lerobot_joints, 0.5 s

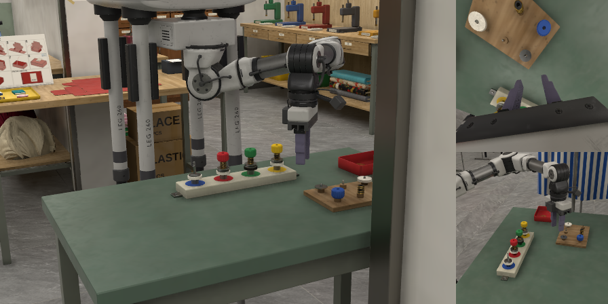R joints -47 103 84 97 77 94 -94, 756 -24 97, 0 0 -100, 68 -74 0, 39. Torso joints 575. Base. Camera 1895 -846 500, -84 46 -27, 49 87 -3
{"j1.pos": -47.3, "j2.pos": 102.7, "j3.pos": 84.2, "j4.pos": 97.3, "j5.pos": 76.7, "j6.pos": 93.8, "j7.pos": -93.7, "grip.pos": 35, "t1.pos": 574.7, "forward.pos": 0.0, "left.pos": 0.0, "turn_left.pos": 0.0}

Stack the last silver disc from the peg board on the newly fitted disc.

{"j1.pos": -48.0, "j2.pos": 99.6, "j3.pos": 87.9, "j4.pos": 93.0, "j5.pos": 80.5, "j6.pos": 91.3, "j7.pos": -87.9, "grip.pos": 35, "t1.pos": 574.7, "forward.pos": -0.1, "left.pos": -0.1, "turn_left.pos": 0.0}
